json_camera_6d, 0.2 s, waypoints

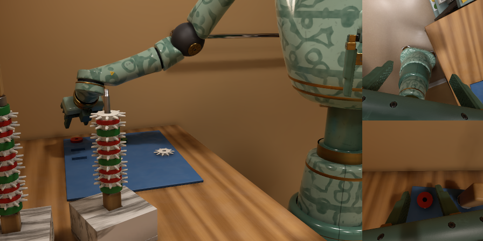R -326 6 1135, -40 51 76, 82 -16 55, 49. L 325 -46 566, 0 96 28, -95 -9 29, 110. Base. Camera 393, 1 -96 -28
{"right": {"position": [-0.326, 0.006, 1.135], "rotation": [-0.406, -0.842, 0.355, 0.820, -0.164, 0.549], "gripper": 0.049}, "left": {"position": [0.325, -0.046, 0.566], "rotation": [-0.300, 0.263, -0.917, -0.954, -0.087, 0.287], "gripper": 0.110}, "base": [0.000, 0.000, 0.000]}

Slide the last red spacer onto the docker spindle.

{"right": {"position": [-0.328, 0.013, 1.137], "rotation": [-0.407, -0.842, 0.355, 0.819, -0.164, 0.550], "gripper": 0.049}, "left": {"position": [0.325, -0.046, 0.566], "rotation": [-0.300, 0.263, -0.917, -0.954, -0.087, 0.287], "gripper": 0.110}, "base": [0.000, 0.000, -0.001]}
